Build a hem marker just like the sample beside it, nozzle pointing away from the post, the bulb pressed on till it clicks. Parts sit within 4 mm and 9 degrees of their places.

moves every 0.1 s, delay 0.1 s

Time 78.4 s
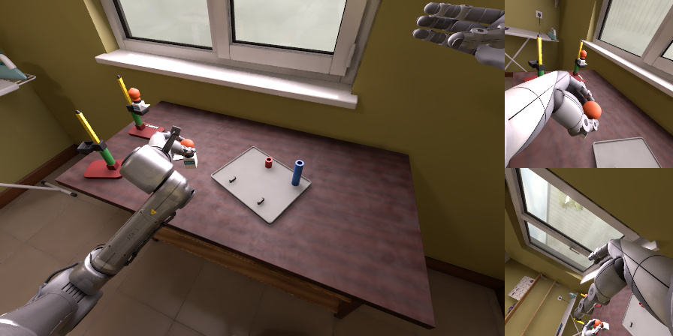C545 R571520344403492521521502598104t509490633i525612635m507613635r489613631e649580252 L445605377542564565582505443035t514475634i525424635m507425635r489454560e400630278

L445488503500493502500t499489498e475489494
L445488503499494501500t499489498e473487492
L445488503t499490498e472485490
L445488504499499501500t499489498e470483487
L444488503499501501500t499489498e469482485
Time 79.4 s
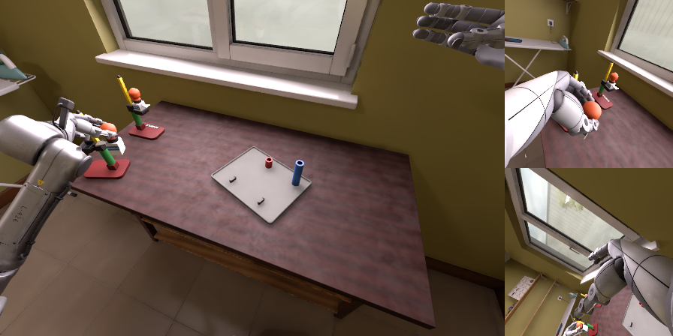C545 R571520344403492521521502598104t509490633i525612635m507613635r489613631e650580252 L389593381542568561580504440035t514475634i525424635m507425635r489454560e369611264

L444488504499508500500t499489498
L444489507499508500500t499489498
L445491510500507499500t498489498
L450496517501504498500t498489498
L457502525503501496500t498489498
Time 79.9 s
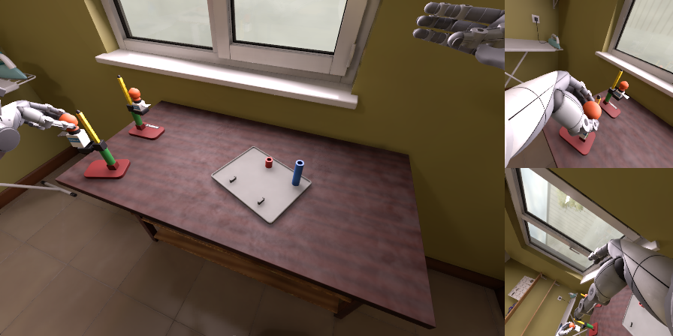C545 R571520344403492521521502598104t509490633i525612635m507613635r489613631e650580252 L362589386551567554571502430035t514475634i525424635m507425635r489454560e359597261

L473512530504497495500t498489498
L487521529504494495500t498489498
L497523518502494497500t498489498
L501520507t498489498
L502512500t498489497
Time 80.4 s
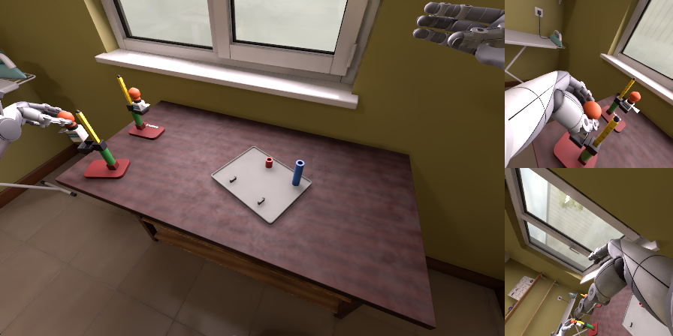C545 R571520344403492521521502598104t509490633i525612635m507613635r489613631e650580252 L354597397553561559575500434035t514475634i525424635m507425635r489454560e364601269

Lt498489497
Lt498489498
Lt498490498
L501500499t498490498
Lt498489498i500505499
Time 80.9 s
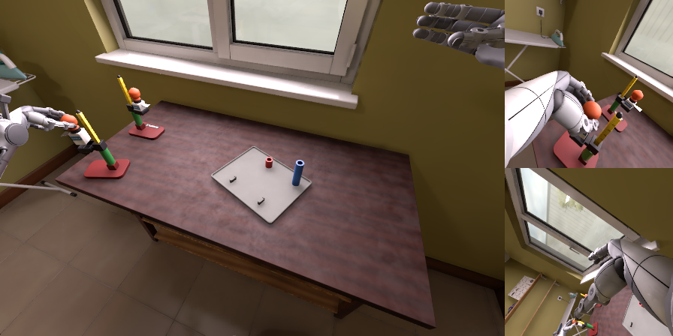C545 R571520344403492521521502598104t509490633i525612635m507613635r489613631e650580252 L354599398552561560575500434035t514475634i525424635m507425635r489454560e364602269

L502499498t498489498
Lt498489498
Lt498490498
Lt498490498
Lt498489498
Lt499489498
L501500499t499489498
L502503499499500500500t499490498m499506498
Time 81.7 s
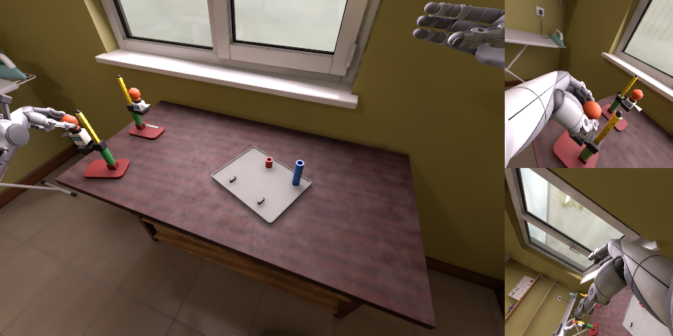C545 R571520344403492521521502598104t509490633i525612635m507613635r489613631e650580252 L354599398552561560575500434035t514475634i526424635m507425635r489454560e365602269

L502506499498500501500t499490498
L501505499t499490498
L500504499t499489498
L500504498t499489498
L501505498t499489498
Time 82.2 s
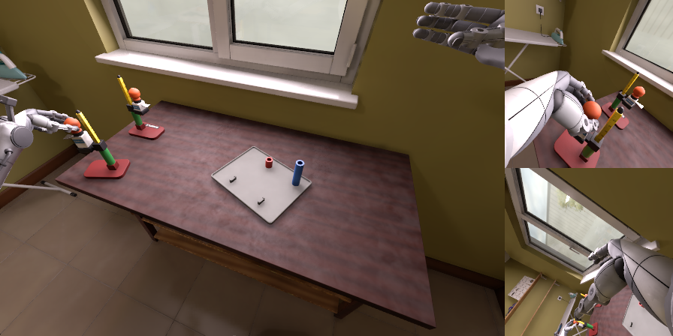C545 R571520344403492521521502598104t509490633i525612635m507613635r489613631e650580252 L355602398552563559575500434034t514475634i526425635m507425635r489454560e365603269

L501505499t499490498
L501505499t499490498
L501505499t499490498
L501504499t499489498
L501501499t499489498i499505499
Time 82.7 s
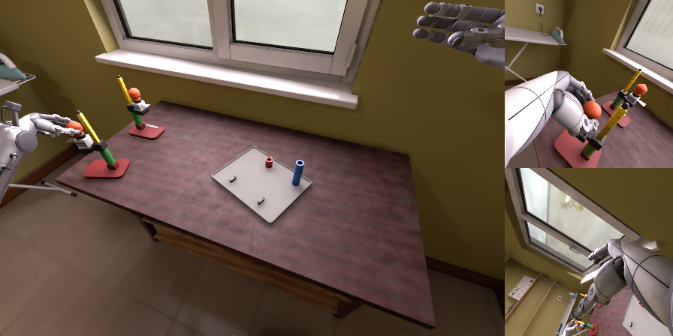C545 R571520344403492521521502598104t509490633i525612635m507613635r489613631e650580252 L355605398551563559575500434034t514475634i526425635m507425635r489454560e366604268

Lt499490498
Lt499490498
Lt498490498
Lt499495499i500503500m500503499
Lt500499500i501500500m500500501
Lt500501500i500499500m500499500
hold
Lt500501500i499499500m500499499
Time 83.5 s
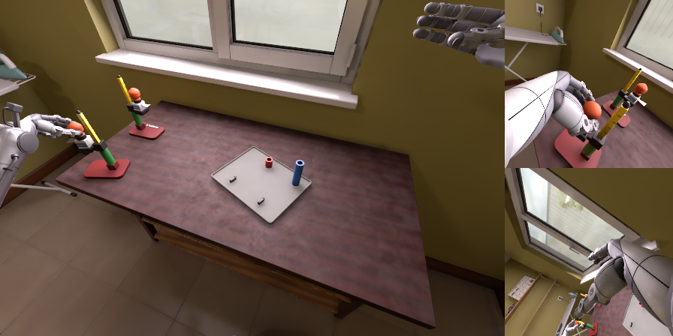C545 R571520344403492521521502598104t509490633i525612635m507613635r489613631e650580252 L355606398551563559575500434037t514477634i526423635m507423635r489454560e366604268

Lt500501500i500499500m500499500
Lt499505500i500495500m500494500
Lt499507500i500492500m500492500r500502505
Li500494500r500503507
Lr500503507
Lt500501500i500499500r500501506
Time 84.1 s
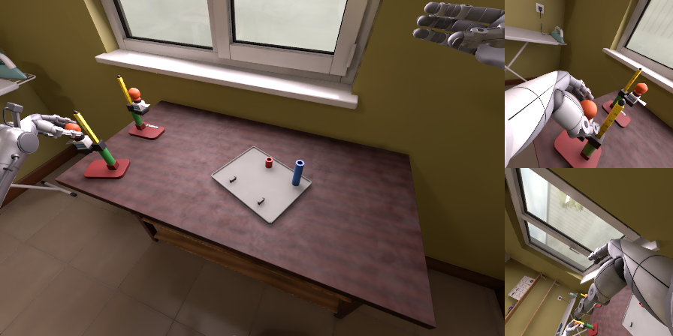C545 R571520344403492521521502598104t509490633i525612635m507613635r489613631e650580252 L355606398552563559575500434052t513483634i526416635m507415635r489456565e366604268

L500498499r500500504
Lr500500503
hold
Lr500500501
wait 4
L500497499
hold
